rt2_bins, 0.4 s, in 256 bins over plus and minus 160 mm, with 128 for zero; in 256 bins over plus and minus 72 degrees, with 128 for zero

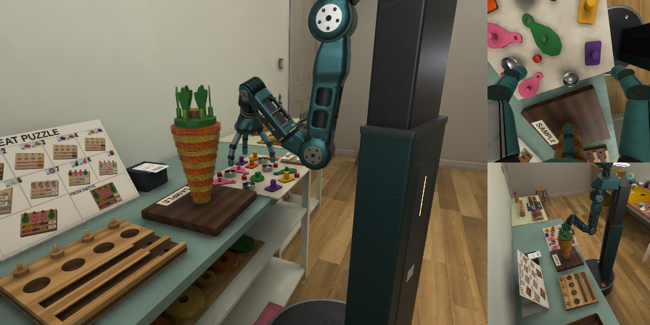R 356 34 884, 0 0 -100, -84 55 0, 145, tips 0 -81 152, 70 41 152, -70 40 152. Base. Camera -354 741 1185, 69 -66 -30, -70 -72 -3

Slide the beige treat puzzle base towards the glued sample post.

0 78 181 123 128 128 147 5 128 128 128 128 128 128 128 128 128 128 128 128
